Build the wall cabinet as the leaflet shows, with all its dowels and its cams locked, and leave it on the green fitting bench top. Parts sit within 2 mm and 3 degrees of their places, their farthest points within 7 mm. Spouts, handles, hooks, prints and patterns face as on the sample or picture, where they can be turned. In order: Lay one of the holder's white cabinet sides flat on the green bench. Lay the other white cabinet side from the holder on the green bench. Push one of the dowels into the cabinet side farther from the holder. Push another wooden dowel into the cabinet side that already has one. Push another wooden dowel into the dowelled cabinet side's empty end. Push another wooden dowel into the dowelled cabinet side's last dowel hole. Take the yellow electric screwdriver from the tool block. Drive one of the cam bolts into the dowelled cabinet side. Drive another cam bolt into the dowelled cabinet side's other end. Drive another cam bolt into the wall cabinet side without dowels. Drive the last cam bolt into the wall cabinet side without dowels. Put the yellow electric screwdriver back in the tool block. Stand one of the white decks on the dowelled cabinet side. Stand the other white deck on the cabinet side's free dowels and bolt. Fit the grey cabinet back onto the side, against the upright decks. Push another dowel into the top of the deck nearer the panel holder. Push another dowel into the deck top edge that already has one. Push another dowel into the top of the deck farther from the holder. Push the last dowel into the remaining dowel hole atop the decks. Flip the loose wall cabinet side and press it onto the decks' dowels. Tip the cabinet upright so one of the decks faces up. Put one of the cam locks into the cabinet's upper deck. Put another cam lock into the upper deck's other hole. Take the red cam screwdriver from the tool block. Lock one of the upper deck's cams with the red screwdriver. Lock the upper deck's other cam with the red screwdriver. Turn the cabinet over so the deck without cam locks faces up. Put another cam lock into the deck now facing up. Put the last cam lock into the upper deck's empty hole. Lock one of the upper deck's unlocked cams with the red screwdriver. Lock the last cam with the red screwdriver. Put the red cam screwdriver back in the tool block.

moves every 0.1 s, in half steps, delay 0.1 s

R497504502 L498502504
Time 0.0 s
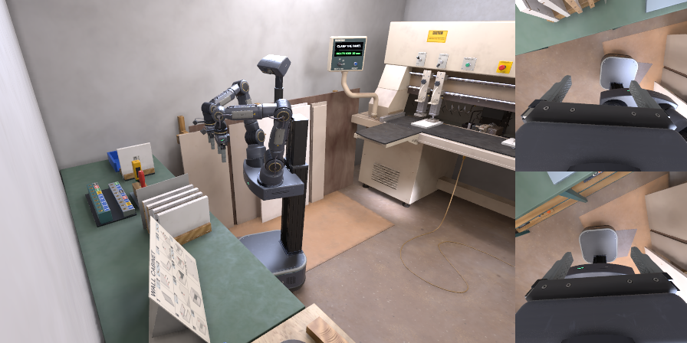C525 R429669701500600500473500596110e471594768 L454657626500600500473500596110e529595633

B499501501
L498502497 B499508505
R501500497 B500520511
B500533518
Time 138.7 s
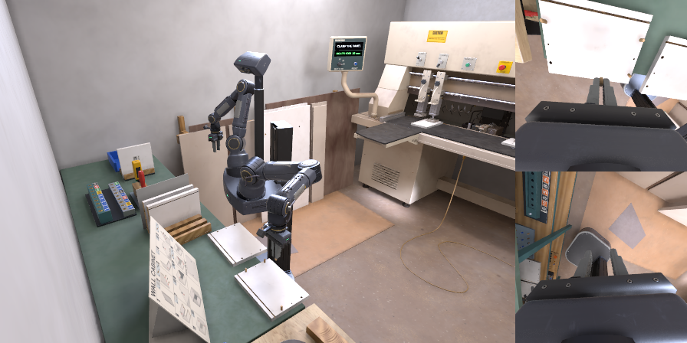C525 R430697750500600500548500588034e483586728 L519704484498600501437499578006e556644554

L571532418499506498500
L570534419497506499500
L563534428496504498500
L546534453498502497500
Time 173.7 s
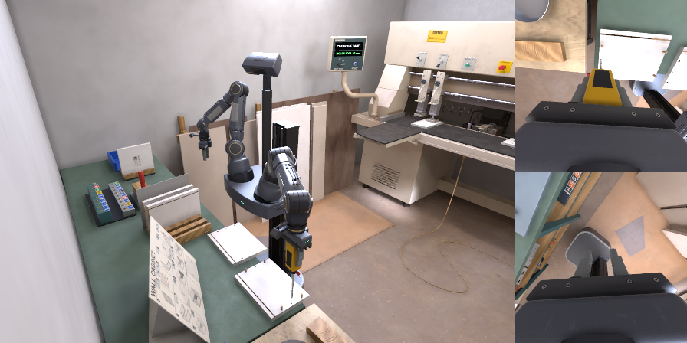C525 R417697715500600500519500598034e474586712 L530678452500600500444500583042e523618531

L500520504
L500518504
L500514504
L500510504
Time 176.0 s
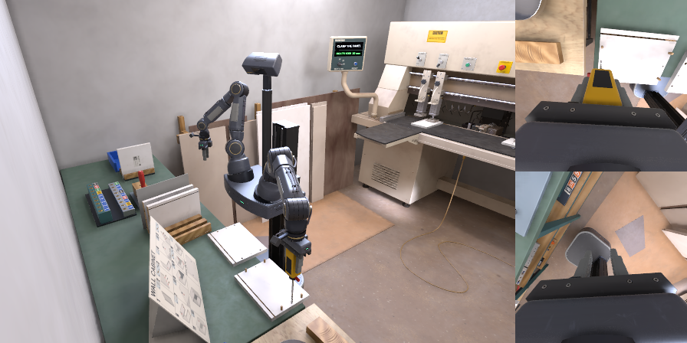C525 R417697715500600500519500598034e474586712 L530686452500600499443500582042e522618530

hold
L500514504
hold
L500514504
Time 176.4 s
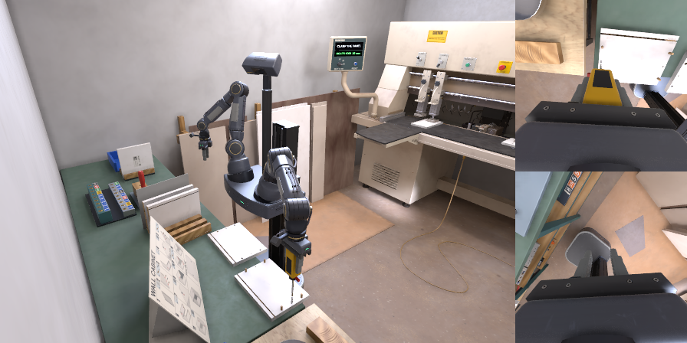C525 R417697716500600500519500598034e474586712 L530686452500600499443500582042e522618530

L500514504
L500516504
hold
L500516504
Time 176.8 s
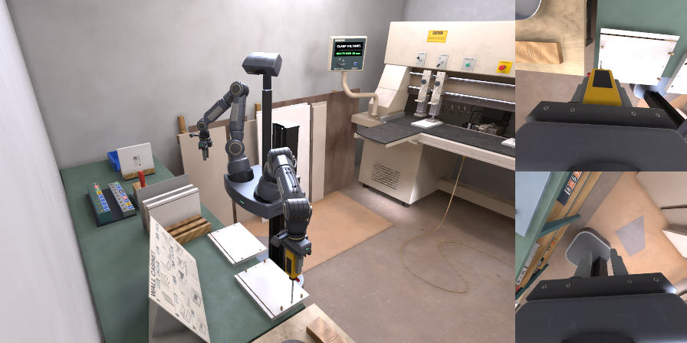C525 R417697716500600500519500598034e474586712 L530686452500600499443500582042e522619530

L500518504
hold
L500518504
L500518504
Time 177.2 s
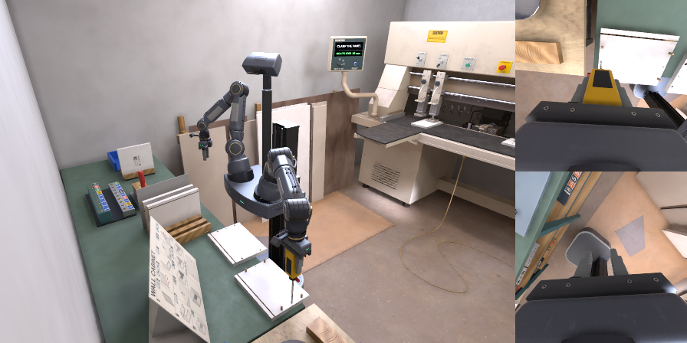C525 R417697716500600500519500598034e474586712 L530686452500600499443500582042e522619530

L500520504
hold
L500520504
L500520504
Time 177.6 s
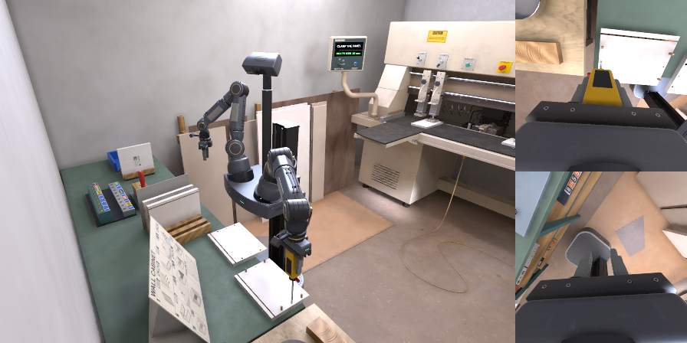C525 R417697716500600500519500598034e474586712 L530687452500600499443500582042e522619530

L500520504
L500522504
hold
L500522504
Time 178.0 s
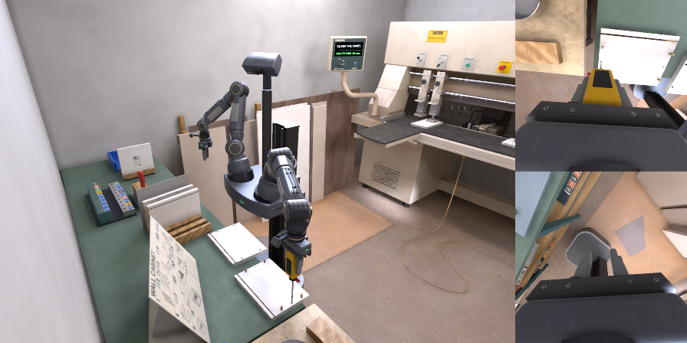C525 R417697716500600500519500598034e474586712 L530687452499600499443500582042e522619530

L500522504
L500522504
L500522504
hold
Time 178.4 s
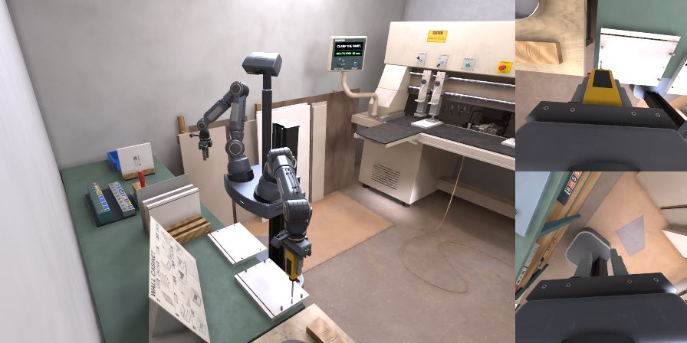C525 R417697716500600500519500598034e474586712 L530687452499600499443500582042e522619530

hold
hold
hold
hold
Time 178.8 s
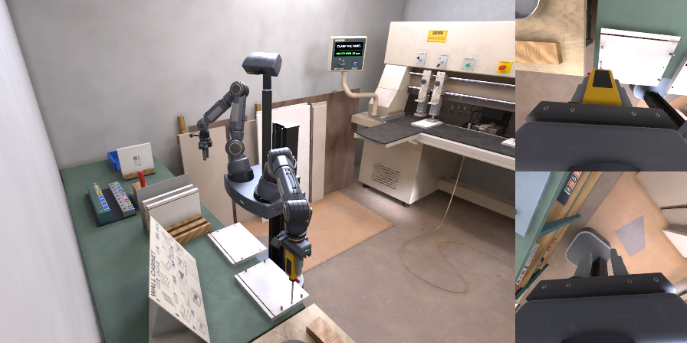C525 R417697716500600500519500598034e474586712 L530687452499600499442500582042e522619530

hold
hold
hold
hold
